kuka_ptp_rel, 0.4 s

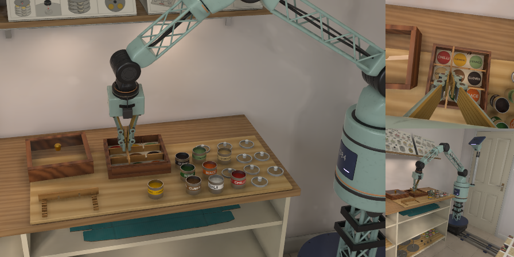R joints 4 54 76 -17 51 99, 966 -133 87, -1 -22 -97, -100 4 0, 4. Torso joints 158. Camera 1190 1565 1066, -24 -85 -47, -97 26 2

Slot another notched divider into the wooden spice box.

PTP_REL {A1 1.08, A2 0.23, A3 0.02, A4 3.49, A5 -0.81, A6 -3.19}
GRIP(0.0)
